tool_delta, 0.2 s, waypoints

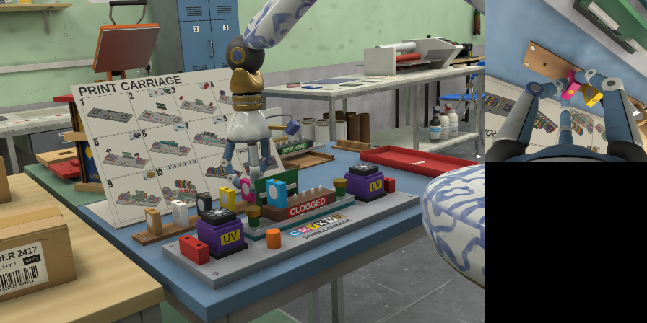R -3 273 902, -3 100 -2, -81 -3 -59, 21, tips 0 -4 144, 22 11 146, -24 12 145. Base. Camera 304, -2 24 97, 100 8 0

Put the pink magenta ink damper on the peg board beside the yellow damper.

R500500505500500500485t500516490i472486484m528486485 B500500500
